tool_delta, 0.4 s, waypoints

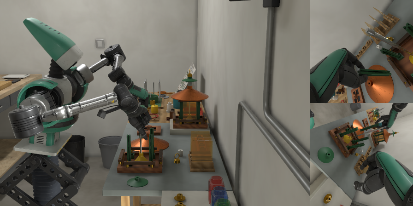R -46 459 1399, 46 89 4, -9 0 100, 23, tips 15 21 124, 15 73 125, 7 43 74, -10 40 66, -21 39 60. L -71 466 1792, 2 94 34, -100 1 4, 5, tips 15 -32 124, 16 -57 125, 7 -45 62, -10 -43 56, -22 -42 51. Base. Camera 700, 0 23 97, 100 1 0

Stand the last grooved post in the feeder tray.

R500500500500500500501t500500500i500500500m500500500r500500500l501500499 L568544517499500500495t502490497i501509497m500500500r500501500l501500500 B500500500
